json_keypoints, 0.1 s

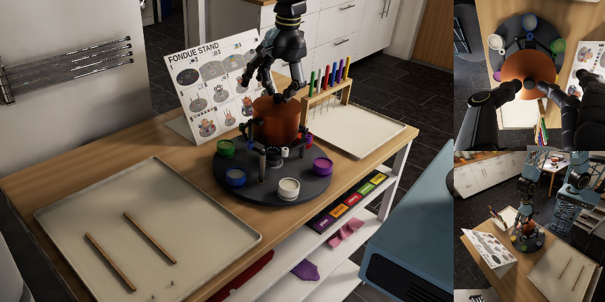R 605 -166 256, 5 0 -100, 99 -11 5, 28, tips 0 -27 175, 30 98 175, 0 25 177, -30 98 175. Camera 71 637 727, 55 -61 -57, -74 -67 0
{"arm": {"points": [598.9, -166.2, 376.1, 580.8, -163.9, 255.1, 628.4, -169.0, 257.4], "thumb": [0.0, -26.6, 174.7], "index": [30.3, 97.9, 174.5], "middle": [0.0, 24.7, 177.5], "ring": [-30.3, 98.2, 175.0]}}

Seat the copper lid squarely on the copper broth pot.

{"arm": {"points": [598.9, -166.2, 394.3, 573.2, -163.1, 272.9, 636.1, -169.9, 276.0], "thumb": [0.0, -33.8, 175.7], "index": [30.3, 115.4, 164.3], "middle": [0.0, 32.5, 177.4], "ring": [-30.3, 115.2, 164.7]}}
